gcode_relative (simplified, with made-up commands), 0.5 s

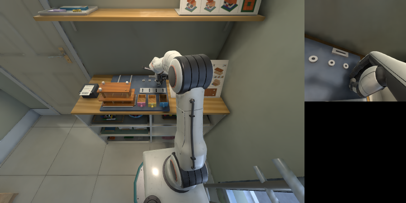R 740 -10 39, -1 0 -100, 85 -53 0, 10, tips 22 49 177, 34 80 178, 9 81 178, -14 59 81, -31 59 73. Base. Camera 18 147 656, 64 -8 -77, -12 -99 0

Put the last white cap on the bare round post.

G91 G1 X-1.4 Y2.3 Z19.1 A0.0 B0.0 C0.0 S0.0
M100 (thumb) 0.8 1.1 -1.0
M100 (index) -0.3 -1.4 -0.9
M100 (middle) 0.1 -1.1 -0.2
M100 (ring) 0.2 0.9 -0.7
M100 (little) -0.6 1.0 -0.8
